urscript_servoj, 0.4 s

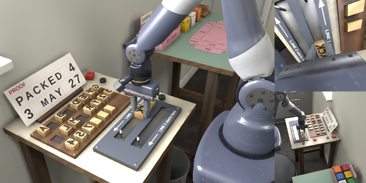R joints -5 31 113 0 36 -85, 395 31 28, 0 0 -100, 100 0 0, 33. Torso joints 459. Base. Camera 37 655 607, 42 -71 -57, -86 -50 -1
servoj([-0.0874, 0.5460, 1.9670, 0.0058, 0.6320, -1.4873])
rq_move(179)
set_torso([0.459])
set_base([0.000, 0.000, 0.0000])

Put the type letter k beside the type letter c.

servoj([-0.0901, 0.5477, 1.9703, -0.0069, 0.6220, -1.4746])
rq_move(144)
set_base([0.000, 0.000, 0.0002])
